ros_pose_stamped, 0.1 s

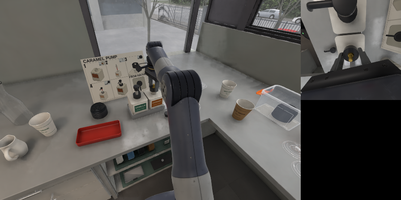R 641 10 157, 0 0 -100, 90 44 0, 46. Base. Head -10 40. Camera 25 139 590, 75 -13 -64, -17 -98 0
pose: {position: {x: 0.6407, y: 0.0105, z: 0.1571}, orientation: {x: 0.530, y: 0.848, z: -0.001, w: 0.002}}
gripper: {position: 0.0462}
base: {forward: 0.0000, left: 0.0000, turn_left: 0.000}
head: {pan: -0.174, tilt: 0.699}

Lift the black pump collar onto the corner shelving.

pose: {position: {x: 0.6409, y: 0.0101, z: 0.1704}, orientation: {x: 0.562, y: 0.827, z: -0.002, w: 0.002}}
gripper: {position: 0.0367}
base: {forward: 0.0001, left: 0.0000, turn_left: 0.000}
